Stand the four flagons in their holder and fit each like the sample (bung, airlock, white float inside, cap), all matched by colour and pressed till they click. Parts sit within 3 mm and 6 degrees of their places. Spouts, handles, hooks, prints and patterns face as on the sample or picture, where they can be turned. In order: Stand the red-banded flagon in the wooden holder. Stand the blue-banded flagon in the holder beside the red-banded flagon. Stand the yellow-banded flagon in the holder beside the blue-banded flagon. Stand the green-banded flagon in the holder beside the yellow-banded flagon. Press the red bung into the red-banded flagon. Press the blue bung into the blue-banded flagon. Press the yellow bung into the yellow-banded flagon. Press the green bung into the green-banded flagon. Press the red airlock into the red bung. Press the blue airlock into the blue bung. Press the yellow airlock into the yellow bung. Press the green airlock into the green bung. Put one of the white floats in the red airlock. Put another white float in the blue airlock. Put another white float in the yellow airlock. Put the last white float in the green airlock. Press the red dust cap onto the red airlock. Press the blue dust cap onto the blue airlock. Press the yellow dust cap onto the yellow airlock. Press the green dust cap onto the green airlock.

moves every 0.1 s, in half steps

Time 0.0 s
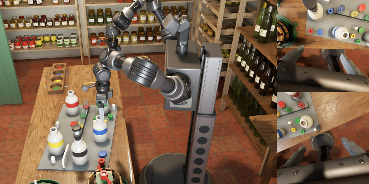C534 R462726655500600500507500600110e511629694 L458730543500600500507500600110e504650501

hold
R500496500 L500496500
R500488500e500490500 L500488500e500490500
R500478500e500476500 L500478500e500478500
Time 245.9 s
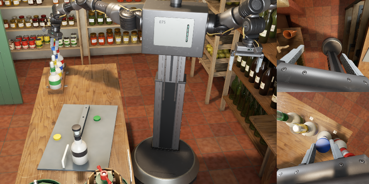C534 R348744745484597481423500564041e415651729 L622678555500600500401500515110e668598596

R500504500
R499504498
hold
R500500500
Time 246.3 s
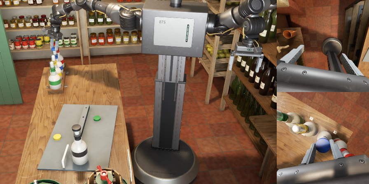C534 R348744745484597481423500564041e415652729 L621678555500600500401500515110e668598596

hold
hold
R500508500
R500516500
R500520500
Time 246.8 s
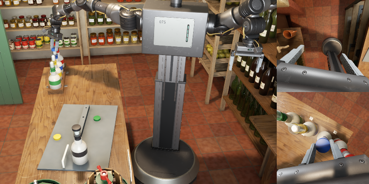C534 R348745745484597481423499564041e415653729 L622679554500600500401500515110e668598596

R500522500
R500530500
R500536500
R499536498
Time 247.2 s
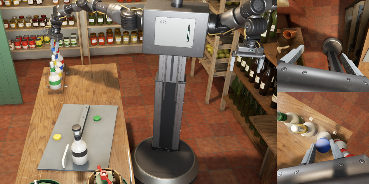C534 R348746745482597481423498564041e415654729 L623679554499600500401499515110e668598596

R499536498
hold
hold
R499518498
R499504498498500494515
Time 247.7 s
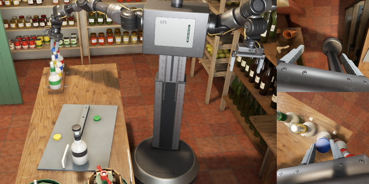C534 R348746745482597482423498564041e415654729 L623679554500600500401499515110e668598596

R497500499499500496500
hold
hold
R508492498
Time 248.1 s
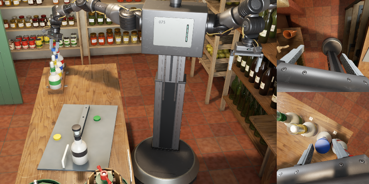C534 R348746745484597481423500564056e415653729 L621678555500600500401500515110e667598596

R506474494
R503458484
R508454451
R516462417499500498500
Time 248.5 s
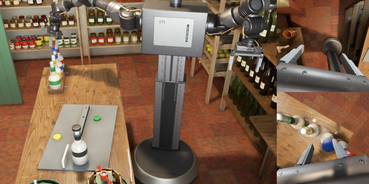C534 R349738738484597481423500564056e417646731 L621678555500600500401500515110e668598596

R523478394
R525494387502502499505
R524508383
R523514386501500497500
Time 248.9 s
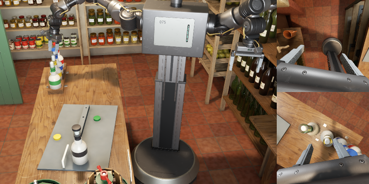C534 R354737715484597483424499565061e421639732 L622679554500600500401500515110e668598596

R523516386e484498484
R521512388e481496479
R523502388499500498500e478498476
R524498390501500497500
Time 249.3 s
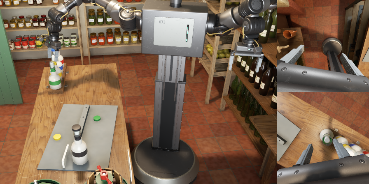C534 R359739692486597483424500565061e417638728 L621678555500600500401500515110e668598596

R521512401
R518534417502502499500
R515550422
R517554419
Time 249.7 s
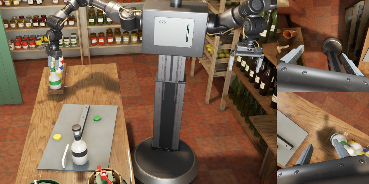C534 R362746674486598485425499566061e410642721 L622678555500600500401500515110e668598596

R519550408499500498500
R522544397501500497500
R523540392
R522540390502500499500
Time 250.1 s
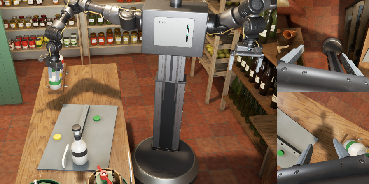C534 R367755653487598485425500566061e401649708 L622678554500600500401500515110e668598596

R523540392
R523542392502500499500
R523542392501502497500
R523540392
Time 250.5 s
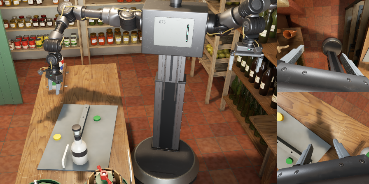C534 R371764631488598486425500566061e394657689 L621678555500600500401500515110e668598596

R523540392502500499500
R523542392502500499500
R523542392
R523542394
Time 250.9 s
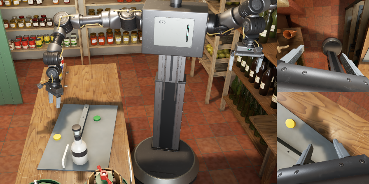C534 R376773608489599488425500567061e391665668 L622678554500600500401500515110e668598596

R523540392502500499500e509536390
R523540392e517536381
R522538390
R523540394500502500500
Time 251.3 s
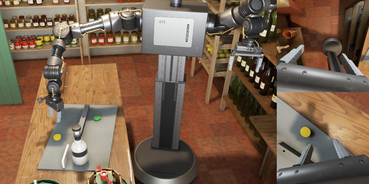C534 R380781586489599489425500567061e394673644 L622678554500600500401500515110e668598596

R521538405
R517532421500500500500
R514526443
R509522462500500500500
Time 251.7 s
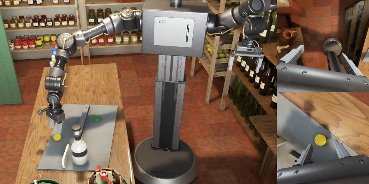C534 R384788571490599489426500567061e402681627 L622679554500600500401500515110e668598596

R502512480
R500504494
hold
hold
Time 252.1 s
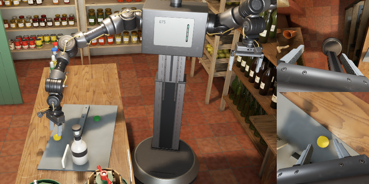C534 R384789569490599489426500567061e404682624 L622678554500600500401500515110e668598596

hold
R503524501
R504546501
R504550501
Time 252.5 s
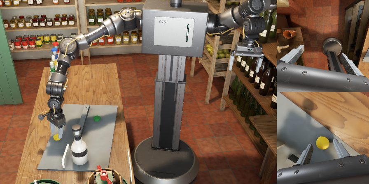C534 R384795570490599489426500567061e405686623 L622678555500600500401500515110e668598596

R499536498
R500518500
hold
hold
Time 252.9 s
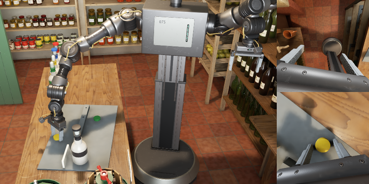C534 R384798570490599489426500567061e407689622 L622678554500600500401500515110e668598596

R500498500500500500468
hold
hold
hold
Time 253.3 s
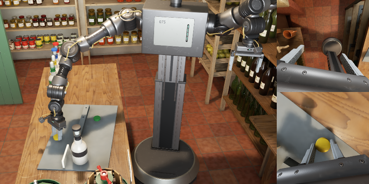C534 R384798569490599489426500567042e407689622 L622678554500600500401500515110e668598596

hold
hold
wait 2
R498480507
R496458520e470460526
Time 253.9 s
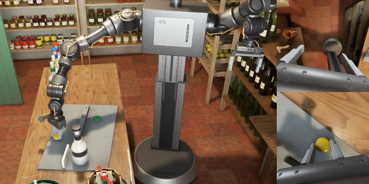C534 R384795570490599489426500567042e407688622 L622679554500600500401500515110e668598596

R486448550
R483452581
R477452600
R478454603499502498500
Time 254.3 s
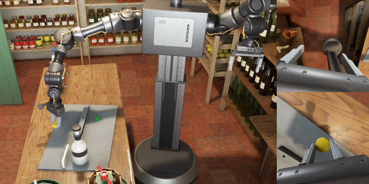C534 R380785587490599489426500567042e397678638 L622678555500600500401500515110e668598596

R476456604
R477456606502502499500
R478456603502502499500
R478454603500502500500
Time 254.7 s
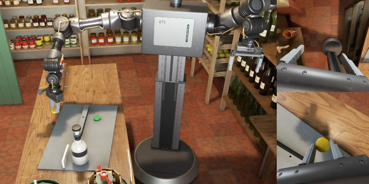C534 R376777605490599489427500568042e391669659 L622678554500600500401500515110e668598596

R476454604500502500500
R476456604
R478456603500502500500
R477456601500502500500e514464596
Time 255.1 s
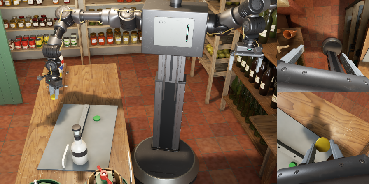C534 R371768627489599489428500569042e392660680 L621678555500600500401500515110e668598596

R478454603e521466594
R478454603499502498500e526470597
R477454606500504500500e531466587
R476458604e533466580
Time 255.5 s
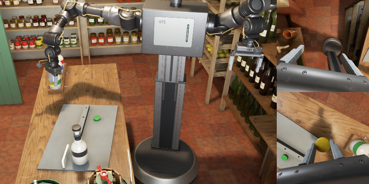C534 R366758651489599489429500571042e397653699 L622679555500600500401500515110e668598596

R476456604502502499500e535468573
R477454601
R478456603500502500500
R479454599500502500500
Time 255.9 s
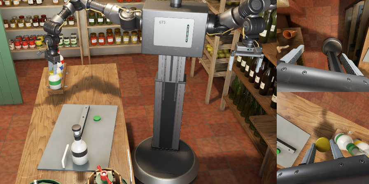C534 R362748672489599489430500572042e405646714 L622678554500600500401500515110e668598596

R482444581
R484440568500502500500
R484456574
R479478593502502499500
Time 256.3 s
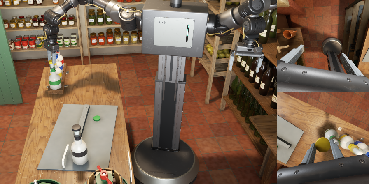C534 R358738688489599490431500572042e411638721 L622679554500600500401500515110e668598596

R477492600500502500500
R477496600500502500500
R482484583
R486474569
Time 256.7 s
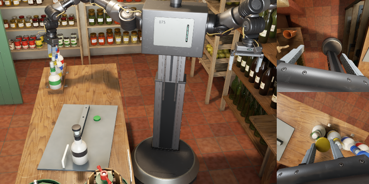C534 R354737705490599489432501573042e415637725 L621678555500600500401500515110e668598596

R486482567501502502500
R484500570
R486514557
R491520538
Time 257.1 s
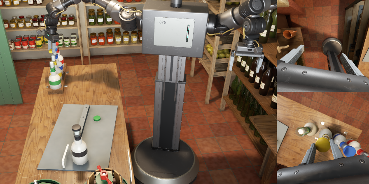C534 R351735718489599489432500573042e416637727 L622679554500600500401500515110e668598596

R495516518
hold
hold
hold
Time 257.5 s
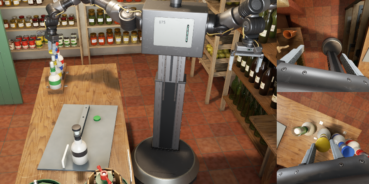C534 R351737721489599490432500573042e415639727 L622678554500600500401500515110e668598596

hold
hold
R499516503
R501528502
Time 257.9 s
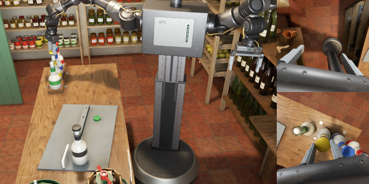C534 R351739721489599490432500573042e415639727 L622678555500600500401500515110e668598596

R500530500
R500520500
R502516499
R503512501
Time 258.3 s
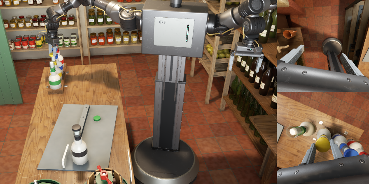C534 R351744721489599490432500573042e414643727 L622678555500600500401500515110e668598596

hold
hold
hold
hold
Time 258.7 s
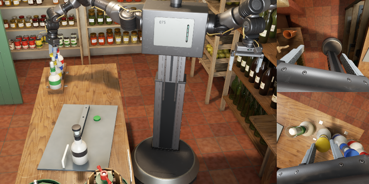C534 R351744721489599490432500573042e414644727 L622679555500600500401500515110e668598596

hold
R500506500
R500514500
R499518498
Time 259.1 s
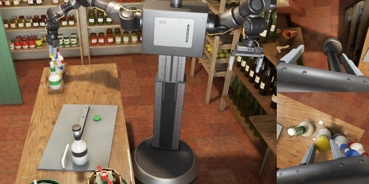C534 R351745721489599490432500573042e414645727 L622679554500600500401500515110e668598596

R500520500
R500526500501500497500
R500532500
R500534500
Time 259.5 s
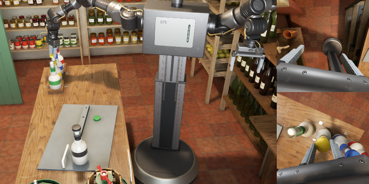C534 R351745721487599490432499574042e414645726 L623679554499600500401499515110e668598596

hold
hold
hold
R500516500
R500502500501500496515
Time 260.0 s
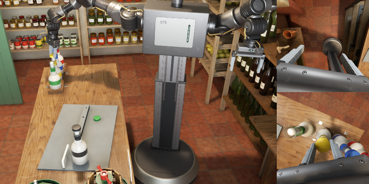C534 R351746721487599490432499574042e414645726 L623679554500600500401500515110e668598596

R498500501
R499498498
hold
R506490498
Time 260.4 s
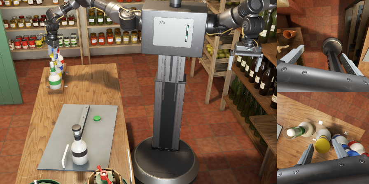C534 R351746721489599490432500574057e414645726 L621678555500600500401500515110e667598596

R505476496
R509460489
R528456464
R550462438501498497500
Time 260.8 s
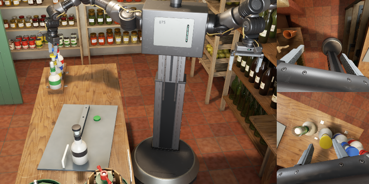C534 R353739718489599490433500574057e417639728 L621678555500600500401500515110e668598596

R561486426501496497500
R562512424501496497504
R560524423
R556526426501498497500
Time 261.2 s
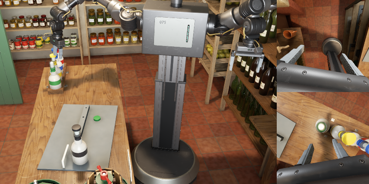C534 R364739704490599491431500572057e419636730 L622679554500600500401500515110e668598596

R554536431501496497500
R552546433501496497500
R557550428501496497500
R565548419501496497500
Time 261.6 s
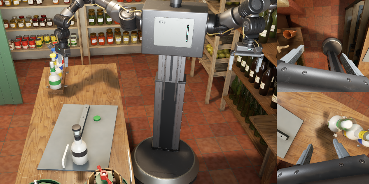C534 R377748688492599492429500571061e416640728 L622678555500600500401500515110e668598596

R566546416503496497500e465536469
R566544416503496497500
R564544417503496495500
R567544418503496495500
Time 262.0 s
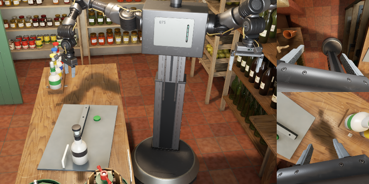C534 R390757671494600494427500569061e408648719 L622678555500600500401500515110e667598596

R568544416503496497500
R568544416503496497500
R566544416503496497500
R567544418503496497500
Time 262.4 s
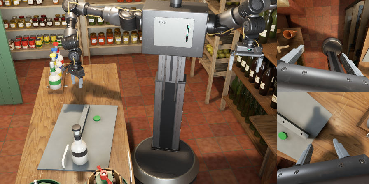C534 R402765656496600496426500567061e397655700 L622678555500600500401500515110e667598596

R566544416501496497500
R567544418501496497500
R566544416503496497500
R568544416
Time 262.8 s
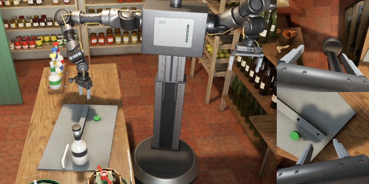C534 R418776636498600498424500565061e391664674 L622678555500600500401500515110e667598596

R565544419501498497500e505544364
R565542419501498497500
R554536426
R550532438502498499500
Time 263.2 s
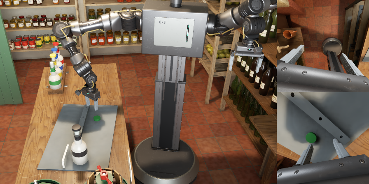C534 R430784620499600500423500564061e393673648 L622678554500600500401500515110e667598596

R536528455
R525522471
R511512488
hold
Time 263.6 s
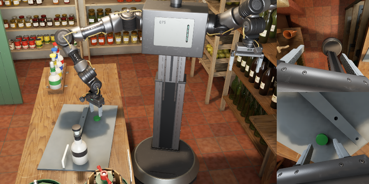C534 R436789613499600501423499563061e397678637 L622679554500600500401500515110e668598596

R500500500
hold
hold
R502524499
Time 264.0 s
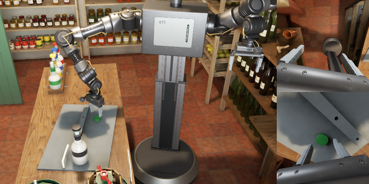C534 R436789613500600500423499563061e397678637 L622678555500600500401500515110e668598596

R502546499499500498500
R502550499
R499536498
R499520498
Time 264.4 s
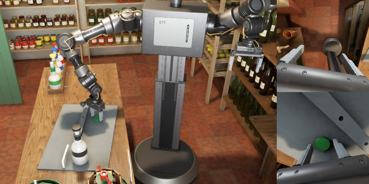C534 R436798613500600500423500563061e399683635 L622678554500600500401500515110e668598596

hold
hold
R500498500500500500468
hold
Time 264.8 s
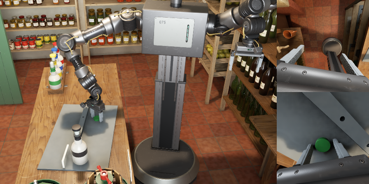C534 R436799613500600500423500563061e399683635 L622678555500600500401500515110e668598596

hold
hold
hold
hold
hold
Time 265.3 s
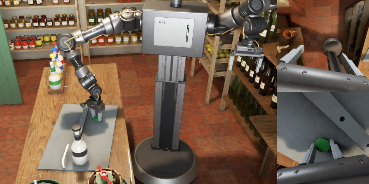C534 R436799613500600500423500563041e399683635 L622678555500600500401500515110e668598596

hold
R495478506
R486458515
R463448537
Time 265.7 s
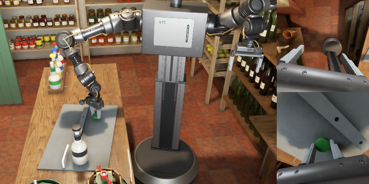C534 R434793615500600500423500563041e397681638 L622679554500600500401500515110e668598596

R443448560
R433450574
R428450577500498500500
R427450575
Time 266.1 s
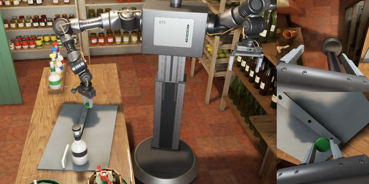C534 R420783629500600500422500563041e392670659 L621678555500600500401500515110e668598596

R427450575
R427450573
R427450573
R427450575e523466612 Le499500498
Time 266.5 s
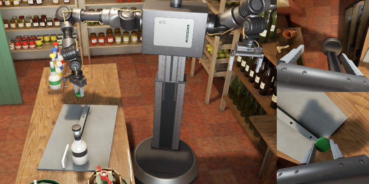C534 R405772644500600500422500563041e392660684 L622678554500600500401500515110e668598596

R425450576e530472608
R427452575
R425450576
R427450575
